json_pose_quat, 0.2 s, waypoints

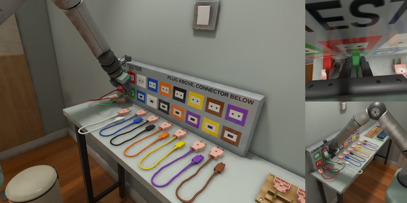R 683 132 69, 53 0 -85, -1 -100 0, 22. Camera 154 -543 403, 66 63 -41, 70 -71 4
{"arm": {"position": [0.683, 0.132, 0.069], "rotation": [0.000, 0.961, -0.003, 0.276], "gripper": 0.022}}

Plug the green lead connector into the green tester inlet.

{"arm": {"position": [0.682, 0.133, 0.069], "rotation": [0.001, 0.961, -0.006, 0.276], "gripper": 0.035}}
